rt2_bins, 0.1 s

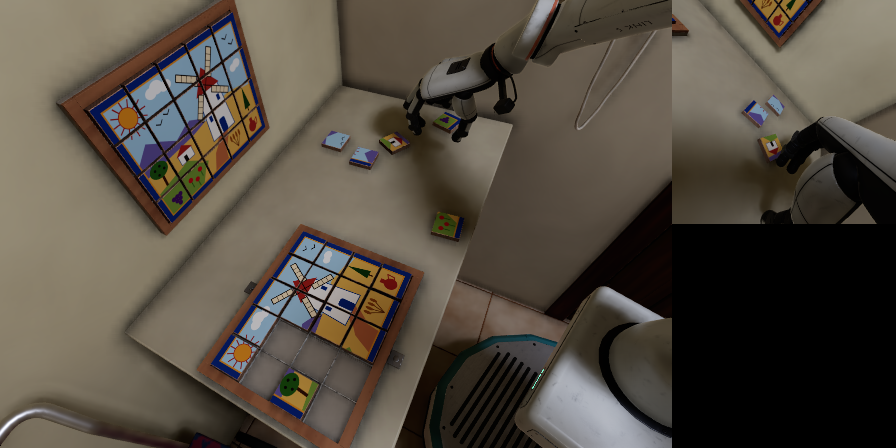R 610 -203 902, 8 -18 -98, 96 27 3, 67, tips 21 22 177, 34 110 178, 9 111 177, -14 57 93, -30 55 85. Base. Camera 291 413 1437, 46 -39 -79, -72 -69 -8

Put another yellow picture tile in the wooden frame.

0 132 114 128 126 128 116 129 128 128 128 128 128 128 128 128 128 128 128 128 128 128 128 128 128 128
